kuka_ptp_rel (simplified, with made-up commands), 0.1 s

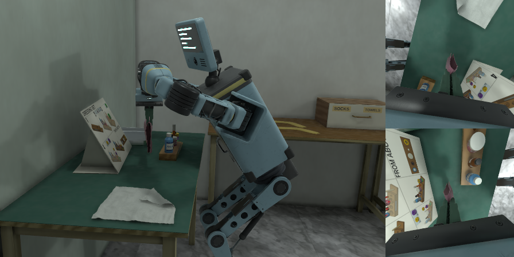R joints 139 18 -80 101 108 -101 -6, 442 -32 1007, 0 1 -100, -100 -3 0, 3. L joints 145 42 -87 113 113 -100 -15, 434 175 1007, -2 0 -100, 100 2 -1, 2. Torso joints 318. Base. Camera 430 1631 1316, -12 -97 -22, -99 12 3

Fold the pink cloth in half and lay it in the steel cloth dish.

R: PTP_REL {A1 -0.24, A2 2.66, A3 -0.18, A4 -0.15, A5 -0.62, A6 -0.75, A7 -5.25}
R: GRIP(5.7)
L: PTP_REL {A1 0.28, A2 -3.37, A3 -0.51, A4 -1.63, A5 0.30, A6 1.01, A7 3.88}
